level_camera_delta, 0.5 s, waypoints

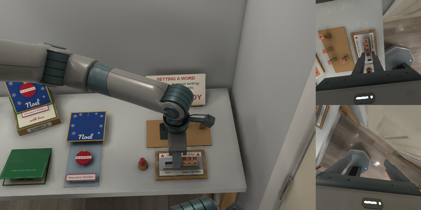R 35 779 217, 0 100 0, 46 0 -89, 128. L 22 957 605, 0 100 0, 2 0 -100, 26. Base. Camera 1007, -3 76 65, 100 3 0

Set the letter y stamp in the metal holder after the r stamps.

R500500500500500500500 L500475503500504500501 B500500500
